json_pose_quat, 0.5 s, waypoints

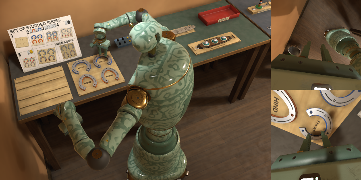R 519 -254 73, 1 0 -100, 100 -5 1, 35. L 343 400 126, 0 -1 -100, -38 -93 1, 35. Base. Camera -225 915 1303, 25 -59 -77, -92 -38 -1
{"right": {"position": [0.519, -0.254, 0.073], "rotation": [0.001, 0.725, 0.688, 0.004], "gripper": 0.035}, "left": {"position": [0.343, 0.400, 0.126], "rotation": [0.003, 0.981, -0.194, -0.001], "gripper": 0.035}, "base": [0.000, 0.000, 0.000]}

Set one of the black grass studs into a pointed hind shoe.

{"right": {"position": [0.469, -0.447, 0.072], "rotation": [0.002, 0.780, 0.626, 0.003]}, "left": {"rotation": [0.002, 0.981, -0.194, -0.001]}}
